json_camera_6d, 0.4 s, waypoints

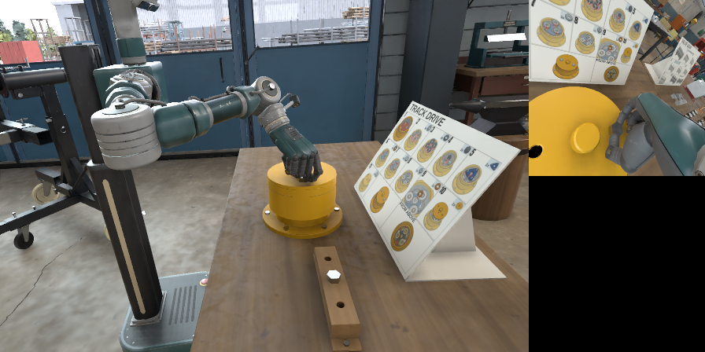R 90 12 762, 6 91 41, 72 25 -64, 8, tips 18 30 107, 18 63 108, 7 44 64, -10 41 57, -21 40 52. Base. Camera 453, -6 -91 -40
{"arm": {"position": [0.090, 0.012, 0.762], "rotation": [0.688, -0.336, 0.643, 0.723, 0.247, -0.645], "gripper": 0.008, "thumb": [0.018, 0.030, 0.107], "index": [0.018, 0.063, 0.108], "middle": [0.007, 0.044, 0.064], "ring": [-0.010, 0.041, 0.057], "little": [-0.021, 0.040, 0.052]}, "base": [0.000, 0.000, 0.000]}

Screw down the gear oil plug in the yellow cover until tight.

{"arm": {"position": [0.090, 0.013, 0.765], "rotation": [0.895, -0.220, 0.388, 0.444, 0.338, -0.830], "gripper": 0.009, "thumb": [0.018, 0.029, 0.107], "index": [0.018, 0.064, 0.108], "middle": [0.007, 0.044, 0.065], "ring": [-0.010, 0.041, 0.057], "little": [-0.021, 0.039, 0.053]}, "base": [0.000, 0.000, 0.001]}
